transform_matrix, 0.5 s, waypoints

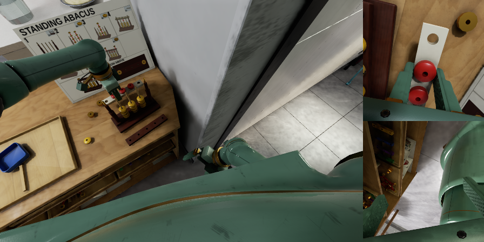R 238 -107 677, 9 56 -82, -63 -61 -48, 110. L 588 154 794, -1 0 -100, 91 41 -1, 29. Camera 138 -16 1324, 44 -11 -89, -25 -97 0
right matrix: 0.772 -0.629 0.087 0.238 -0.560 -0.609 0.562 -0.107 -0.301 -0.482 -0.823 0.677; gripper: 0.110
left matrix: -0.414 0.910 -0.006 0.588 0.910 0.414 -0.003 0.154 0.000 -0.007 -1.000 0.794; gripper: 0.029

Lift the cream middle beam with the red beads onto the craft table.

right matrix: 0.772 -0.630 0.087 0.238 -0.560 -0.608 0.562 -0.107 -0.301 -0.483 -0.822 0.676
left matrix: -0.413 0.911 -0.001 0.590 0.911 0.413 -0.003 0.149 -0.002 -0.002 -1.000 0.756; gripper: 0.000
